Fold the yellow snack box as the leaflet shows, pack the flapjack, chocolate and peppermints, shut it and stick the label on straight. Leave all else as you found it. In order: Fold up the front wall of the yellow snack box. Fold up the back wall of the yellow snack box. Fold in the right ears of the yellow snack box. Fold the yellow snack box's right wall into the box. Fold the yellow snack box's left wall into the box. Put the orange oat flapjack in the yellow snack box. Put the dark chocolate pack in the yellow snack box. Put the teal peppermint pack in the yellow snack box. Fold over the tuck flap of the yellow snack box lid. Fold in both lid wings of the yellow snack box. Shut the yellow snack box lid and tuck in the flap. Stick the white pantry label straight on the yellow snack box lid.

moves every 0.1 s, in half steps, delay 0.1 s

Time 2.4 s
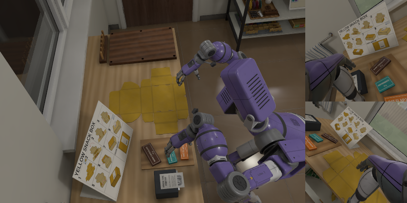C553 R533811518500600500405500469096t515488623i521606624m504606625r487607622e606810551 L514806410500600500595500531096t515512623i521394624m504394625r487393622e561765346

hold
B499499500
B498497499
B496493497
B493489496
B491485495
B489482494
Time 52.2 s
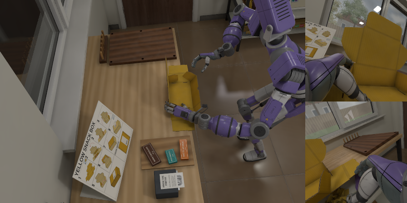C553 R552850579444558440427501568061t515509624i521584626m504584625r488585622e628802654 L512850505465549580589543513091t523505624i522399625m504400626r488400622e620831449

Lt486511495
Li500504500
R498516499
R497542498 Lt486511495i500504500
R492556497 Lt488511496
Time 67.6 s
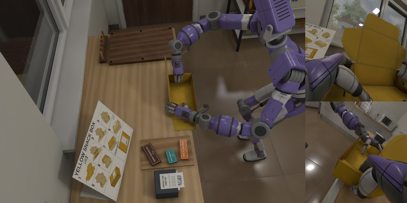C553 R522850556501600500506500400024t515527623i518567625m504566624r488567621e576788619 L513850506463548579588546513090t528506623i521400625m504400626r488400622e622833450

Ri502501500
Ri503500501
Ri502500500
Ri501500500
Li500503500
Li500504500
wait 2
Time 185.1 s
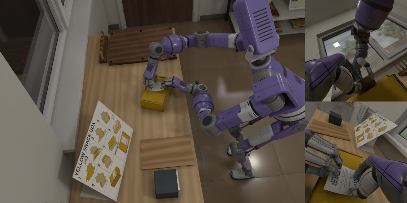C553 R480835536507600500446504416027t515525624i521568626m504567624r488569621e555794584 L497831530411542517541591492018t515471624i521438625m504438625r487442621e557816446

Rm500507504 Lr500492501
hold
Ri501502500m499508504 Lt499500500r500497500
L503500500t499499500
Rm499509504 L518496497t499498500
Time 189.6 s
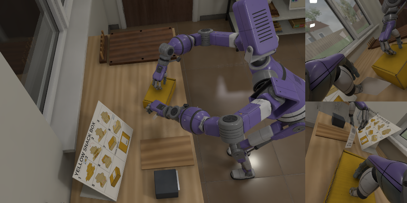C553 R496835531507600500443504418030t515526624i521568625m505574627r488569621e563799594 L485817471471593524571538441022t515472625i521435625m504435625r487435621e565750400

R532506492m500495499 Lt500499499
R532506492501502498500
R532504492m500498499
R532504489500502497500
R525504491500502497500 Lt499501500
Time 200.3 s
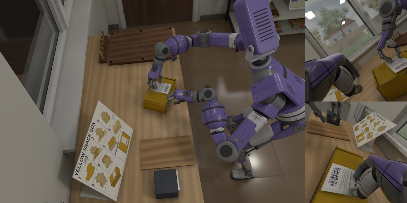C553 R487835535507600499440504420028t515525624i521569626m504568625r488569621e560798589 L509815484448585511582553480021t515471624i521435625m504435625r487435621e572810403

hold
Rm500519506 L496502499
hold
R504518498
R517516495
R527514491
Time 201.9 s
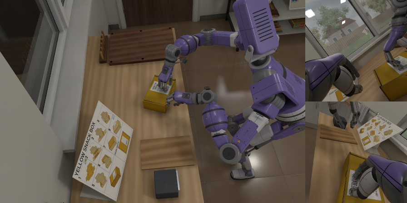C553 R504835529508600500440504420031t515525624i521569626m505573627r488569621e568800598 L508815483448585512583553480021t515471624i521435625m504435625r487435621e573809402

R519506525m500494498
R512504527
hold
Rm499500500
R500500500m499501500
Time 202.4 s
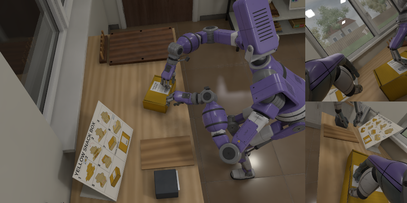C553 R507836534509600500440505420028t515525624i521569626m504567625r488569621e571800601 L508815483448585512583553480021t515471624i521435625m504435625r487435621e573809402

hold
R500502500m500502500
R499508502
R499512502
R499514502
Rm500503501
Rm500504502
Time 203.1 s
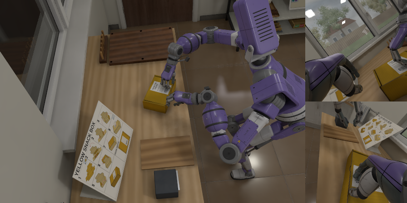C553 R506836533508600499441504420027t515525624i521567625m504566624r488569621e571800601 L508815483448585512582553480021t515471624i521435625m504435625r487435621e573809402

R499512504
Rm500505502
Rm499506503
Ri500501500
hold
Rm499507503
R491510505i501501501m499507504
R480510509m499508504
R471510510i500501501
R470510512m499509504
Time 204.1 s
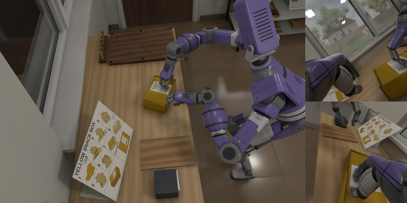C553 R503836534508600499441504420027t515525624i522568626m504566624r488569621e569800599 L508815483448585512582553480021t515471624i521435625m504435625r487435621e573809402

R471512510
R470512512m499510504
R468512511i500501500
R468510511i500501499
R471510510m500511504
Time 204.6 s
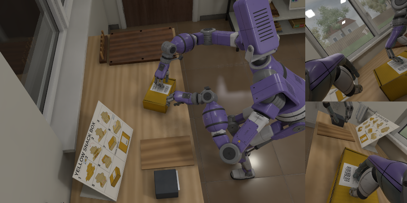C553 R496835537508600499441504420028t515525624i521569626m504567625r488569621e566799596 L508815483448585512582553480021t515471624i521435625m504435625r487435621e573809402

R471512510
R471512510i500499500
R471510510m499511503
R470510512m498512503
R470512512
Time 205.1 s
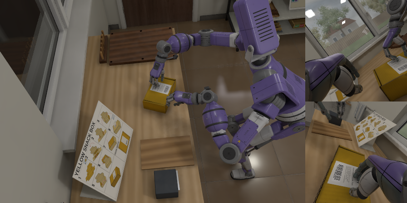C553 R488835539508600499441504420029t515525624i521568625m504569625r488569621e562798592 L508815483448585512582553480021t515471624i521435625m504435625r487435621e573809402

R479512507
Rm499509504
hold
hold
R499478502
R504454508501504498500
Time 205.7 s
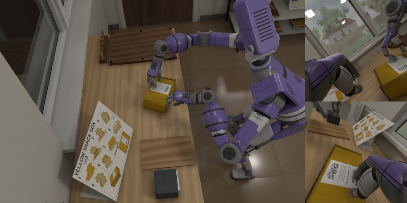C553 R486835540508600500441504420029t515525624i521568625m504570626r488569621e560797590 L508815483448585512582553480021t515471624i521435625m504435625r487435621e573809402

R523448526497518508500m500499500
R548458546495532516500m501492497
R562470557493538518500m501492497
R565478559492540519500m500495498
R562482560492540519500m500498499
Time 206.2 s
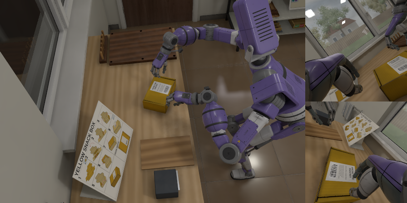C553 R496824550496600496423494436029t515525624i521568625m504570626r488569621e578795609 L508815483448585512582553480021t515471624i521435625m504435625r487435621e573809402

R564484558492538519500
R565484559492540519500
R564484558492540519500
R562484557492540519500
R560484553492538519500
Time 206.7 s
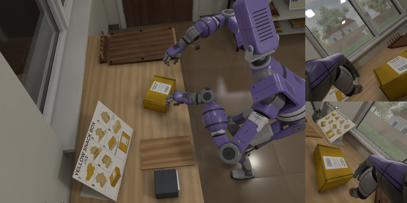C553 R512819565475597495408474469028t515525624i521568625m504569625r488569621e607778624 L508815483449585512583553480021t515471624i521435625m504435625r487435621e573809402

R549488541493530515500
R534492527494520511500
R518496517496512505500
hold
hold
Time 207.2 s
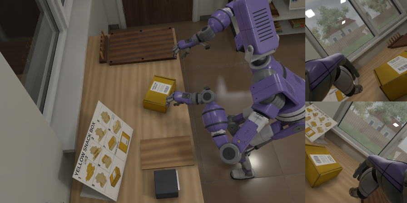C553 R521816573464593497408463489028t515525624i521568625m504569625r488569621e618762625 L508815483448585512583553480021t515471624i521435625m504435625r487435621e573809402

hold
hold
R500500500
hold
hold
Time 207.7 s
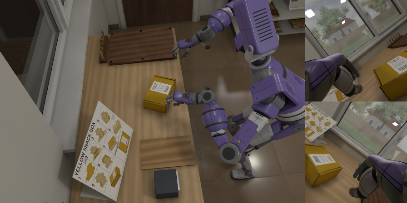C553 R521816574464593497407464489028t515525624i521568625m504569625r488569621e617762625 L508815483448585512583553480021t515471624i521435625m504435625r487435621e573809402

hold
hold
hold
hold
hold
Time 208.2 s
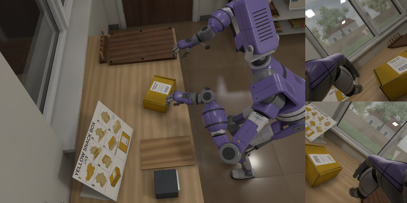C553 R521816574464593497407464489028t515525624i521568625m504569625r488569621e617762625 L508815483448585512583553480021t515471624i521435625m504435625r487435621e573809402

done
